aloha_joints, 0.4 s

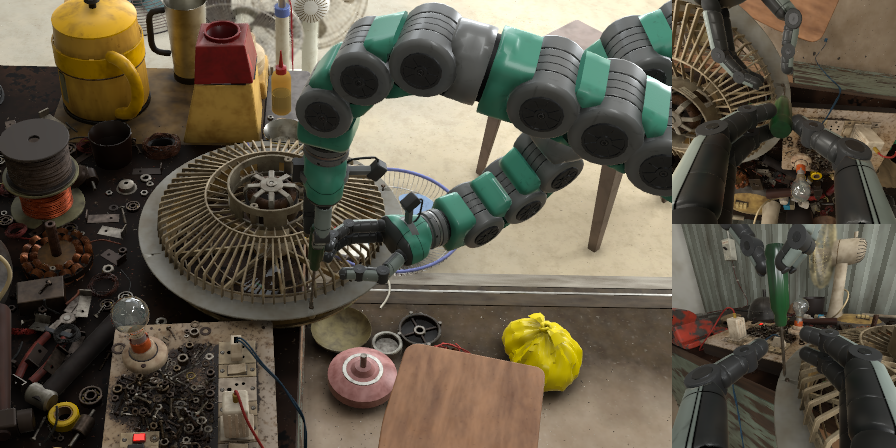R joints -14 20 -8 26 158 27 -79, 766 214 142, 65 76 3, 76 -65 3, 31, tips 0 -25 145, 12 23 147, -12 23 147. L joints -6 19 6 6 -5 32 -70, 788 253 226, 7 -2 -100, -42 91 -4, 12, tips 0 15 145, 12 -15 146, -12 -14 146. Camera 435 1195 1163, 24 -70 -67, -94 -35 3
[-0.098, 0.327, 0.103, 0.105, -0.091, 0.555, -1.227, 0.09, 0.000, 0.015, 0.145, 0.012, -0.015, 0.146, -0.012, -0.014, 0.146, -0.237, 0.343, -0.138, 0.459, 2.750, 0.470, -1.373, 0.24, 0.000, -0.025, 0.145, 0.012, 0.023, 0.147, -0.012, 0.023, 0.147]

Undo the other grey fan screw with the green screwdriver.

[-0.098, 0.327, 0.102, 0.106, -0.089, 0.553, -1.233, 0.00, 0.000, -0.010, 0.133, 0.012, 0.008, 0.135, -0.012, 0.008, 0.135, -0.237, 0.342, -0.138, 0.458, 2.748, 0.470, -1.371, 0.24, 0.000, -0.025, 0.146, 0.012, 0.023, 0.147, -0.012, 0.023, 0.147]
